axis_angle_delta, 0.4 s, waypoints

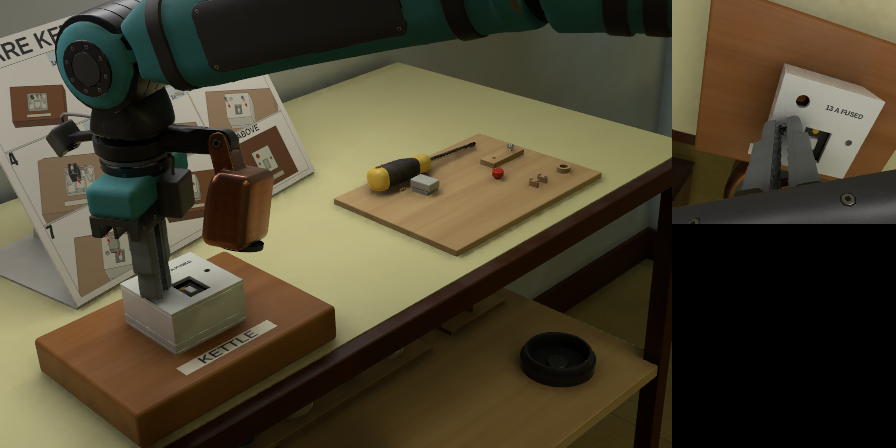R 649 184 101, 0 0 -100, 47 -88 0, 8. Camera -66 643 577, 64 -62 -46, -72 -70 -5

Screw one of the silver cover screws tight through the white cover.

position: 0.0 0.0 -0.1; rotation: 0.00 0.00 1.00 22.9; gripper: 2.3
